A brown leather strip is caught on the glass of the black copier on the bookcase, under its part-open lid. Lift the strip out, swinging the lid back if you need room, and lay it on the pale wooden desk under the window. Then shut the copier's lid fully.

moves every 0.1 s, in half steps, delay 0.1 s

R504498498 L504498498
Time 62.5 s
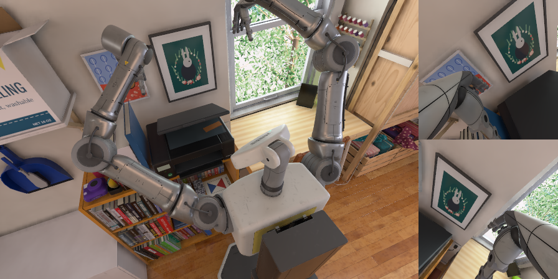C545 R529572471500600499466500594104t509490633i525612635m507613635r489613631e596577410 L423598435500600500533500406104t509510633i525388635m506387635r489387631e408602345

Ri499500500m500498500
Ri497500500m499479498r500489501
Ri494500500m498453484r499455493
Ri493500499m500441458r499437468
Rm501458454r500446443
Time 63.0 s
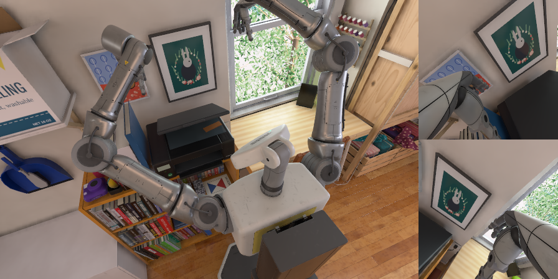C545 R529572471500600499466500594089t509490633i520612635m505577627r488583630e596577410 L423598435500600500533500406104t509510633i525388635m506387635r489387631e408602345

R504500496m502482466r501475449
Rr501494476
Rm500498493r501499493
Rm500500495r501500497 L502498496
Rt500504501i499493502 Lt500498501i500502501m500502500r500502500
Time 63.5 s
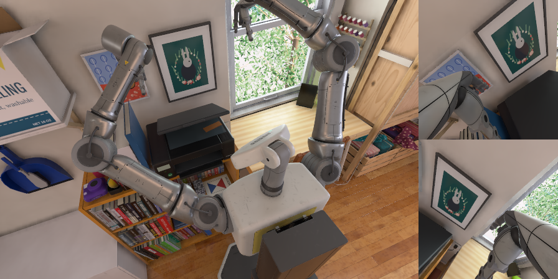C545 R529572471500600499466500594073t509490633i517612634m506547583r489543574e596577410 L423598435500600500533500406104t509510633i525388635m506387635r489387631e409602345

R502506492t501507501i499489502r500501498 L507500488502502500500t501495501i500505501m500505500r500505500
R503516484500498500500t502510500i500487501 L511504479506504498500t501492500i500508500m500508500r500508500
R503532472500496500500t502510500i500488500 L520508459510508497500t502491500i500508499m500510500r500510500
R504546458500496500500t502510500i500490497 L527512441514512495500t502490500i500506499m500511500r500511500
R505566444500494502500t502510497i500491493 L536518420518516493500t502490500i500506499m500511500r500511500
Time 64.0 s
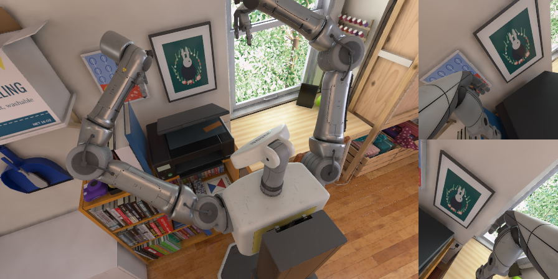C545 R528577467500600500465501594054t511502634i516596635m507547580r489544571e601578410 L426600430502600505530504405086t510500634i525398636m506397635r489397631e406604340

R505578436500492502500t502510494i500491491e572514496 L541522406522518491500t501495500i500505500m500505500r500505500
R506584432500492500500t503510491i500496495 L541530404525520489500t501496500i500504500m500504500r500504500
R504586430500492500500t501504495i500496496 L539540410527522489500t500497500r500501500
R502588432498490500500t501504495i500498497 L530556425529524489500t501487500i500507501m500504500
R501586436498490500500t500503501i501496499e544516496 L523568443527524489500t500499500i500502500m500501500
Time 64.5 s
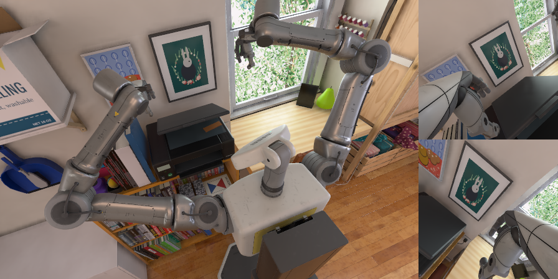C545 R529598450500600501459499591034t514516626i516585626m507547580r489544571e619581409 L435608408511596526514524404070t512491634i525404636m506406635r489405631e397618313

R503586436498492500500t501514499i502487497m500500497r500500497e538512494 L516582463527524487500t500503500
R506586432498492500500t500500499i500500499m500499500r500499500e534512494 L511590479527524487500m500499500
R506586432498492502500t500503500i500497499m500499500r500500499e530514500 L506594494527522489500m500499500
R504586432498492502500t499494498i498508501m500500502r500500502e523522515 L506594508524520491500t500501500e520548433
R503586434498492500500i499504501e515520519 L507580526518514493500e510526470
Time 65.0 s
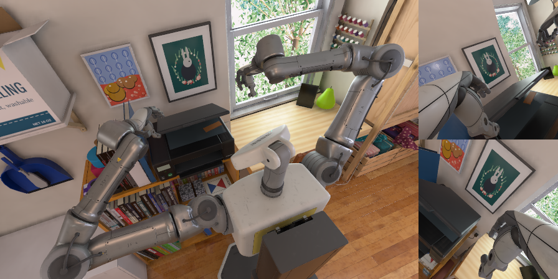C545 R528621433500600501452499588026t515521625i517579624m507546580r489543570e629585407 L438630403526586544498546411069t512492634i525406636m506407635r489405631e398636284

R503584440498492500500r500500501e509512511 L506562540510508495500
R503572446498492500500e506504502 L505546548504504496500
R504558454498494500500e502502500 L508534546
R504538466498496500500 L506520534502500500500
R503522478 L507512522
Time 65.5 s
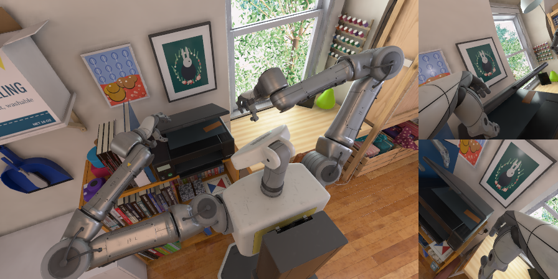C545 R528640420500600500447500585031t514518623i516583625m507547580r489543571e632588409 L440644414532582548495552415069t512492634i525406635m506406635r489405631e398637285

R503510488 L503504510
R504502494500498500500
L502498498
hold
hold
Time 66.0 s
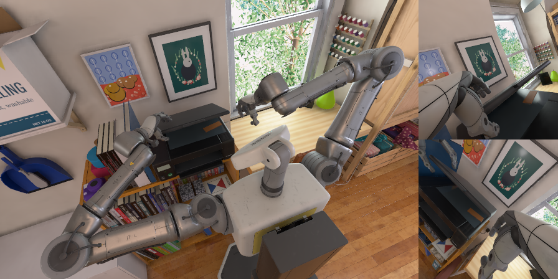C545 R528642417500600500446500584031t514518623i516583625m507547580r489543571e632588409 L440645416532581549495553415069t512492634i525406635m506406635r489405631e397636287

hold
L504496498
R504498498
L506496496
L504496496
hold
R504498498
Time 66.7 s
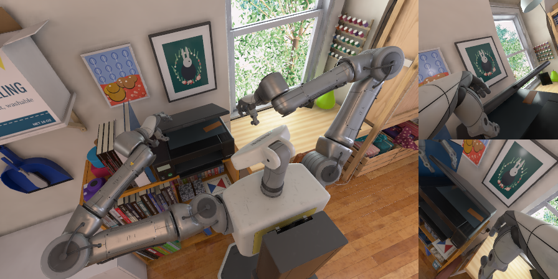C545 R528642418500600500446500584031t514518623i516583625m507547580r489543571e632588409 L440645416532581549495553415069t512492634i525406635m506406635r489405631e397636287

L502494502
L500486508498500498500
L497472516498498496500
L491458526496498494500
R500502502 L486444531497496490500
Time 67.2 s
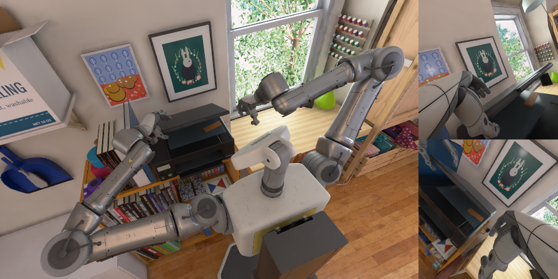C545 R529642417500600500446500584031t514518623i516583625m507547580r489543571e632588409 L439642418533581548496552415071t511494634i525406636m506406635r489405631e396635289

R494506508 L484436535495494488500t501496500
R479512517500502500500 L480434541495492488500
R462520528 L478434543493492488500t501495501
R448528537500502500500 L478438545493492488500t501495501
R435534547e432496536 L480444545495492488500t501495501
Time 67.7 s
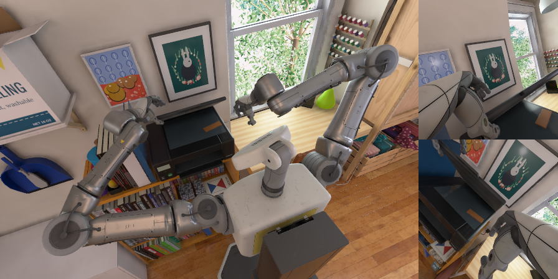C545 R524645421500600500446500584031t514518623i516583625m507547580r489543571e627587412 L435627427539580546506547412072t511494633i525406635m506406635r489405631e394630301

R429538552500502502500e426498540 L482456537497494490500t501495500
R429538552 L487470525496496494500
R431540550502504502500 L493482516
R435540549 L500490506500498500500
R440540543
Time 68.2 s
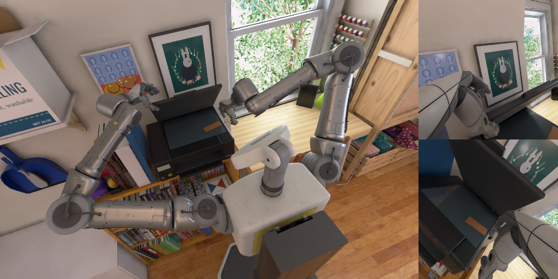C545 R506655434501600499448501586031t514518623i516583625m507547580r489543571e608587422 L431617435543579544514543411069t512491634i525406635m506406635r489405631e394626311

R446540541
R450540537502502502500e443520527
R454538536e447520523
R462530528e457520520 L502498498
R477520519e473516517
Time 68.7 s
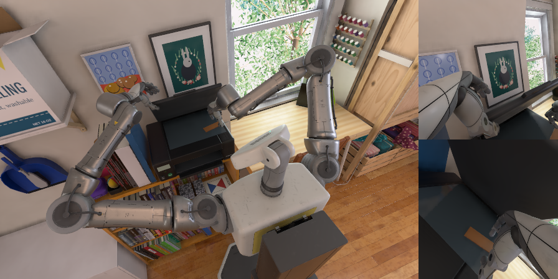C545 R492665445501600500450501586031t514518623i516583625m507547580r489543571e592592430 L431617435542579545515543411068t512491634i525406635m506406635r489405631e394626311

R489510509e485510509 Lt500499501
Re494504506
R502498500500500502500
hold
hold
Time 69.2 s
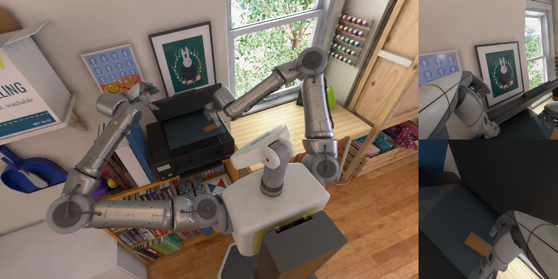C545 R488668448500600500450500586031t514518623i516583625m507547580r489543571e588594432 L431617435542579545515543411070t512492635i525406635m506406635r489405631e394626311

R502508500 Lt500498500
R502520502 Lt500498499
R500530504
R500532506
R502528504
